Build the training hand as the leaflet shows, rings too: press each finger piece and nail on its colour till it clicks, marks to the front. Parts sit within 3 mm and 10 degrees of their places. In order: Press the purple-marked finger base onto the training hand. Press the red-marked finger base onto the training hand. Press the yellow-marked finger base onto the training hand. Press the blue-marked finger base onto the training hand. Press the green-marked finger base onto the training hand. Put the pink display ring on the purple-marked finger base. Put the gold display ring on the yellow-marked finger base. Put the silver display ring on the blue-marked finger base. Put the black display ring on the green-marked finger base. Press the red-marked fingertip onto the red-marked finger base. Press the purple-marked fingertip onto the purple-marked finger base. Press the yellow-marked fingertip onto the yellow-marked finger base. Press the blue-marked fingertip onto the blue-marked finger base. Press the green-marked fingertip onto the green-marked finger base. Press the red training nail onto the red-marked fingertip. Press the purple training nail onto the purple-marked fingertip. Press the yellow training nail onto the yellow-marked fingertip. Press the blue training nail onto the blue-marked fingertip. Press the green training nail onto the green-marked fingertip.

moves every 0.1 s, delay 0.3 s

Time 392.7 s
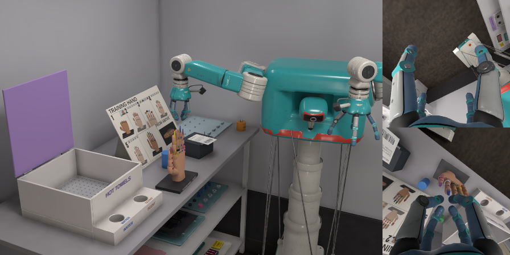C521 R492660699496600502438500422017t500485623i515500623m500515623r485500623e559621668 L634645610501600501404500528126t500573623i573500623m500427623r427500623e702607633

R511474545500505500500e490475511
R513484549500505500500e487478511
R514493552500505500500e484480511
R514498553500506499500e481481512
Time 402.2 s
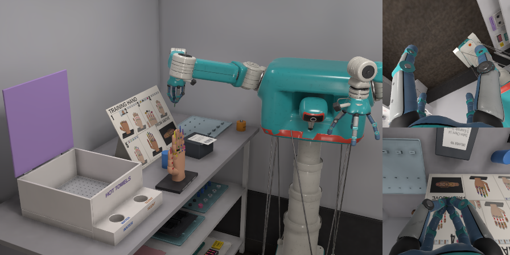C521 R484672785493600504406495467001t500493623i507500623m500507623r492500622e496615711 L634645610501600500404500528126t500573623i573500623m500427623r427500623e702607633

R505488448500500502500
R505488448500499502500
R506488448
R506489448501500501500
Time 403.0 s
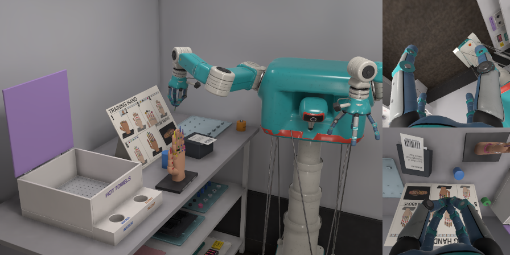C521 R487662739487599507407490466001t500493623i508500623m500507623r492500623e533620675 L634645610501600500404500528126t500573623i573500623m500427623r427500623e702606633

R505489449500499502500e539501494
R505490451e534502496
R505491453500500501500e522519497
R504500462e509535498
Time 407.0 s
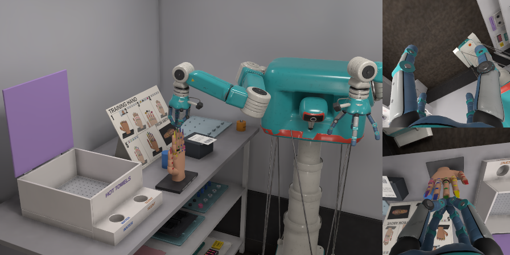C521 R490668692488599507403490477000t500494623i508500623m500507623r492500622e562637667 L634645610501600501404500528126t500573623i573500623m500427623r427500623e702606633

R499499501498500496500e494487500
R499499501498499497500
R499499501499500498500e497494500
Re500495500
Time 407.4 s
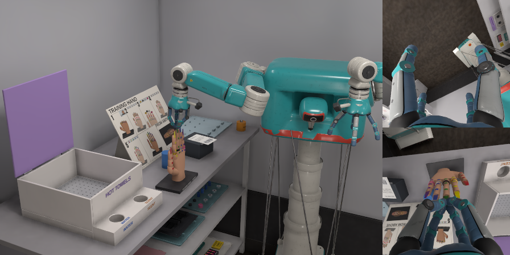C521 R490668692491599506403493478000t500494623i508500623m500507623r492500623e561634667 L634645610501600501404500528126t500573623i573500623m500427623r427500623e702607633

R500499501500500500500
hold
Rt500510494i484500490m501486492r514500491
R500500502t500517488i475500481m501477484r523500483
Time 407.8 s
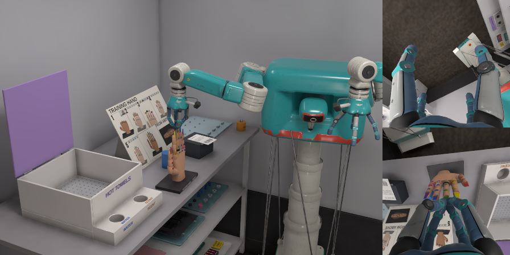C521 R489669692495600505403496478000t500494623i508500623m500507623r492500623e560631667 L634645610501600501404500528126t500573623i573500623m500427623r427500623e702607633

R500502502t500521485i470500475m501472478r529500477
R500503502t500520485m501472478
R500503501i471500476m501472478
R499505501m501472478
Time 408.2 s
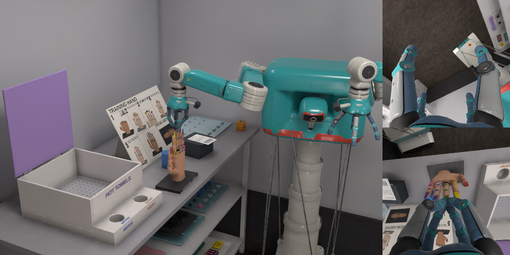C521 R489669692495600505403496478000t500494622i507500623m500507623r493500622e560631667 L634645610501600501404500528126t500573623i573500623m500427623r427500623e702606633

R499506501m501472478
R499507501
R500508502
R500509502500500499500
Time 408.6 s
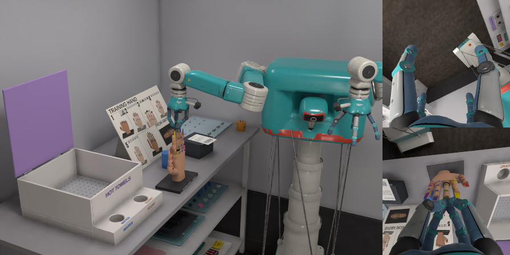C521 R489669692494600504403495478000t500495622i507500622m500506622r493500622e560631667 L635645610500600500404500528126t500573623i573500623m500427623r427500623e702606633

R499499501500500500500m500471477
hold
hold
hold
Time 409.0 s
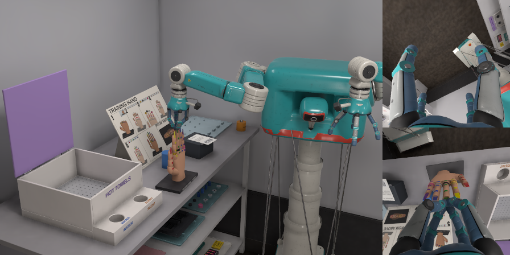C521 R489670692494600504403495477000t500496621i507500622m500506622r493500622e560632667 L635645610500600500404500528126t500573623i573500623m500427623r427500623e702606633

R499501501500500499500
hold
R500500501
R500498502
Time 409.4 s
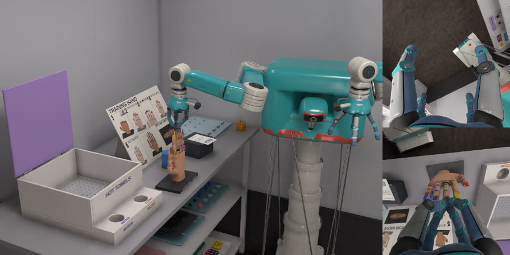C521 R489670692494600504403495478000t500495621i507500622m500506623r493500622e560632667 L635645610500600501404500528126t500573623i573500623m500427623r427500623e702606633

R500496502
R500495501
hold
hold
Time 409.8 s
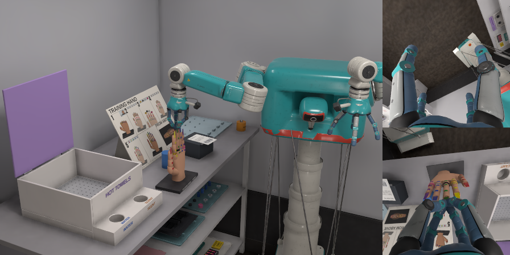C521 R489669692495600504403496477000t500495622i507500622m500506623r493500622e560631667 L634645610501600501404500528126t500573623i573500623m500427623r427500623e702606633

R501498501
hold
hold
hold
R500499501
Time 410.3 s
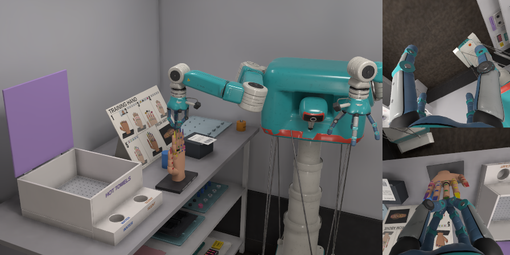C521 R489669692495600504403496478000t500495622i507500622m500506623r493500622e560631667 L634645610501600501404500528126t500573623i573500623m500427623r427500623e702606633

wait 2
Rt500518486i472500476r527500478
Rt500513491i479500485m500479485r519500486
Rt500503498i494500497m500494497r505500497
Rt500498499i503500500m500502500r497500500
Rt500497499i504500500m500503500r496500500
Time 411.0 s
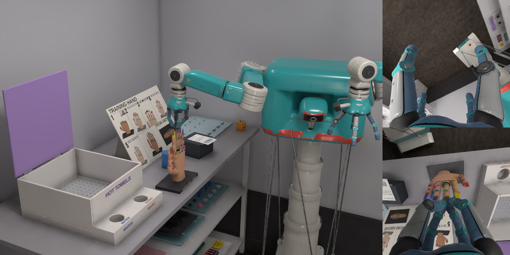C521 R489669692495600504403496478000t500495622i507500622m500506623r493500622e560631667 L634645610501600501404500528126t500573623i573500623m500427623r427500623e702606633

Rt500496499i505500500m500504500r495500500
Rt500495500i505500500m500505500r495500500
Rt500493501i506500500m500506500r495500501
R501498501r496500501
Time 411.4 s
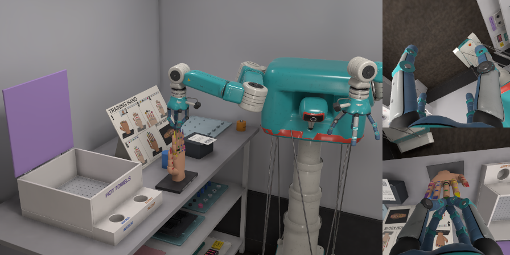C521 R489669692495600504403496478003t500492622i510500623m500509623r491500622e560631667 L634645610501600501404500528126t500573623i573500623m500427623r427500623e702606633

R501496501t500497501
R500489501t500499501i501500501
R499481501
R500472502i499500500e500471502
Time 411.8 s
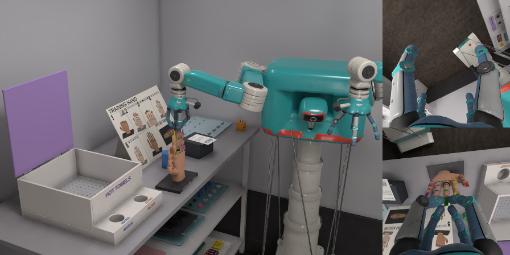C521 R489669692495600504403496478015t500486622i515500623m500514623r486500623e560631667 L634645610501600501404500528126t500573623i573500623m500427623r427500623e702606633

R503465504i499500500e503465503
R509458507e505469504
R514455511e505476504
R517456514e502485503
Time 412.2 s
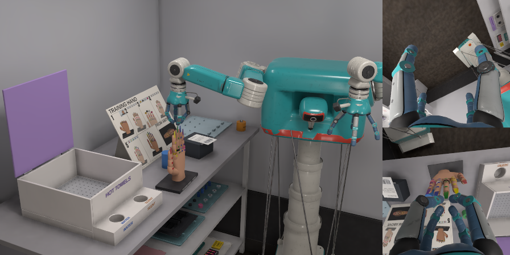C521 R489662692495600504403496478017t500485623i516500623m500515623r484500623e559625668 L634645610501600501404500528126t500573623i573500623m500427623r427500623e702606633

R518460515e501494501
R517466513e500495501
R514473511e500492502
R510481508
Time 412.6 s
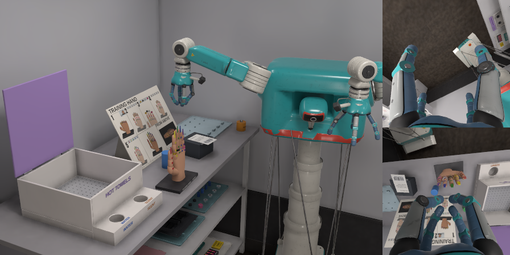C521 R495644696495600504403496478017t500485623i516500623m500515623r484500623e561614669 L634645610501600501404500528126t500573623i573500623m500427623r427500623e702606633

R506487505
R503493503
hold
R500499501
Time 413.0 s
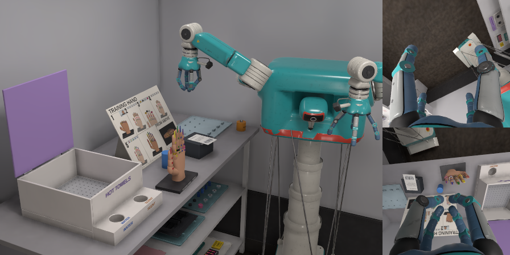C521 R501632701495600504403496478017t500485623i516500623m500515623r484500623e562611670 L634645610501600501404500528126t500573623i573500623m500427623r427500623e702606633

hold
hold
hold
hold
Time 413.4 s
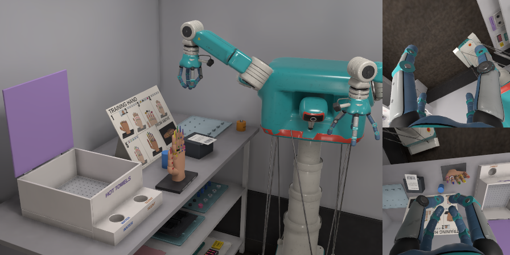C521 R501631701495600504403496478017t500485623i516500623m500515623r484500623e562610670 L634645610501600501404500528126t500573623i573500623m500427623r427500623e702606633

hold
hold
hold
hold
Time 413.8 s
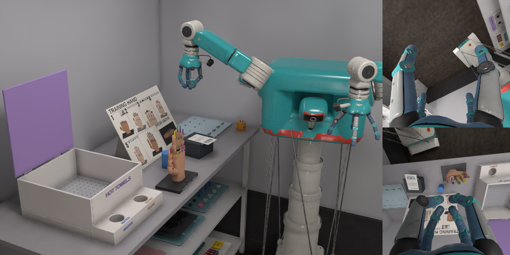C521 R501631701495600504403496478017t500485623i516500623m500515623r484500623e562610670 L634645610501600501404500528126t500573623i573500623m500427623r427500623e702606633

hold
hold
hold
hold
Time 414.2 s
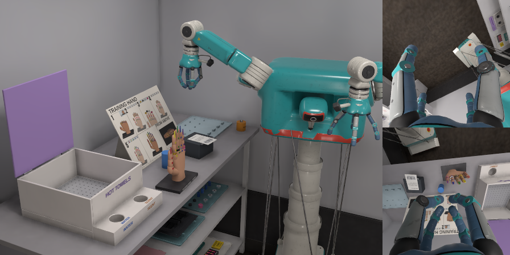C521 R501631701495600504403496478017t500485623i516500623m500515623r484500623e562610670 L634645610501600501404500528126t500573623i573500623m500427623r427500623e702606633

done
